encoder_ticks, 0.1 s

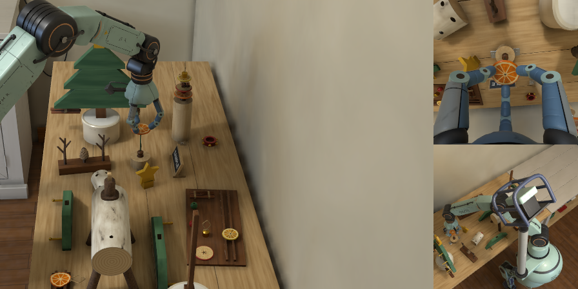R joints -42 37 78 -8 57 -8, 426 389 141, 1 0 -100, 59 80 1, 40, tips 0 -28 145, 25 15 145, -24 14 146. Torso joints 210. Base. Camera 312 -1148 1147, 18 80 -57, 98 -16 8
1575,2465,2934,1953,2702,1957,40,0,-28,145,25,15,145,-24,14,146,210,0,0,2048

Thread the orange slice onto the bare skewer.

1576,2469,2936,1953,2696,1957,26,0,-25,145,20,12,144,-19,11,144,210,0,0,2048
